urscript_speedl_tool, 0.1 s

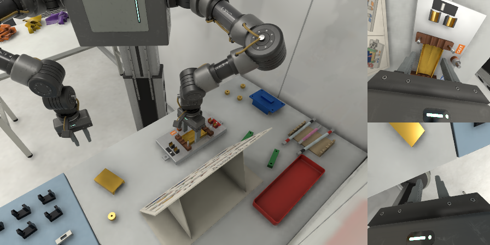R -390 674 546, 0 100 0, -89 0 -45, 32. L 12 739 622, 0 100 0, -65 0 76, 64. Base. Camera 797, -2 73 68, 100 2 0

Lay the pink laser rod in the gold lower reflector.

speedl(in_tool([0.000, 0.000, 0.000, 0.00, 0.00, 0.00]), a=5) # right
rq_move(180) # right
speedl(in_tool([-0.097, -0.116, -0.109, -0.02, 0.17, -1.04]), a=5) # left
rq_move(108) # left
set_base([0.000, 0.000, 0.00])
